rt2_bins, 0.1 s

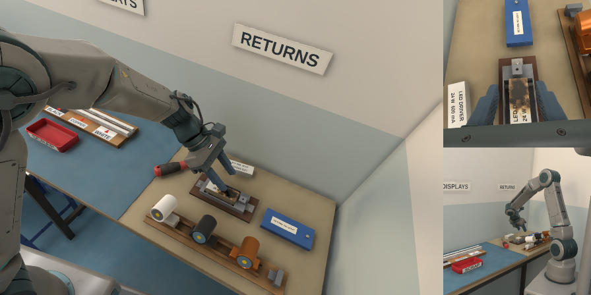R 443 -307 913, -11 -68 -72, -98 17 -1, 47. Camera 65 -336 1433, 67 10 -73, 27 -96 12

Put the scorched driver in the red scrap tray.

0 128 125 121 128 128 128 146
